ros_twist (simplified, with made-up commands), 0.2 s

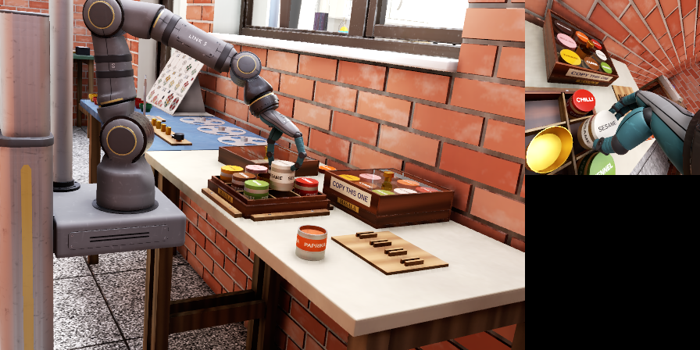R 343 -218 906, 0 0 -100, 58 -82 0, 44, tips 13 9 104, 18 66 105, 3 65 105. Base. Camera -254 -1232 1175, 46 85 -25, 89 -45 9

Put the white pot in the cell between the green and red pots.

twist: {linear: {x: -0.004, y: 0.000, z: -0.003}, angular: {x: 0.00, y: 0.00, z: 0.00}}
gripper: {position: 0.029}
thumb: {thumb_x: 0.000, thumb_y: 0.000, thumb_z: 0.000}
index: {index_x: 0.000, index_y: 0.000, index_z: 0.000}
middle: {middle_x: 0.000, middle_y: 0.000, middle_z: 0.000}
cmd_vel: {linear: {x: 0.000, y: 0.000}, angular: {z: 0.00}}
